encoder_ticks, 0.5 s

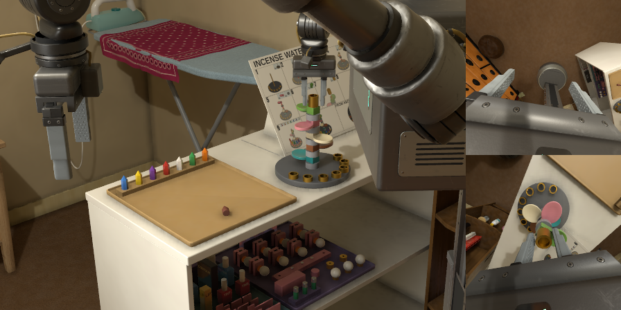R joints 90 111 -108 88 -72 0 162, 153 -740 993, 0 0 -100, 100 -8 0, 36. L joints 136 26 -130 91 -74 40 146, 547 285 1301, 0 0 -100, 0 -100 0, 110. Torso joints 873. Camera 310 1188 1688, 3 -91 -40, -100 -2 -3
3071,3313,824,3053,1225,2053,3891,36,3596,2346,573,3080,1201,2504,3704,110,873

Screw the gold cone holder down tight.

2968,3303,862,3064,1284,2087,3407,36,3596,2346,573,3080,1201,2504,3704,110,873
